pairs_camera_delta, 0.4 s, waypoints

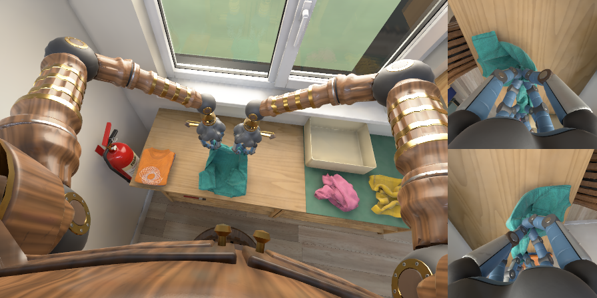R 94 -3 1002, -10 51 85, -82 45 -36, 0, tips 0 5 177, 14 -1 175, 5 24 179, -21 2 175. L -49 -23 1013, 8 54 84, -57 -67 48, 5, tips 0 13 181, 13 0 181, 0 -12 181, -14 0 181. Base. Camera 1895, 0 -47 -88

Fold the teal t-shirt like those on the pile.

R: position x=+9 y=-19 z=+48 rotation rx=+3.3 ry=+0.3 rz=-0.3 thumb thumb_x=+0 thumb_y=+22 thumb_z=-15 index index_x=-26 index_y=+1 index_z=-19 middle middle_x=-5 middle_y=-38 middle_z=-26 ring ring_x=+27 ring_y=-2 ring_z=-18 | L: position x=+10 y=-18 z=+47 rotation rx=+3.3 ry=+0.8 rz=-0.2 grip=-5 thumb thumb_x=+0 thumb_y=-30 thumb_z=-21 index index_x=-41 index_y=+0 index_z=-31 middle middle_x=+0 middle_y=+43 middle_z=-33 ring ring_x=+44 ring_y=+0 ring_z=-33
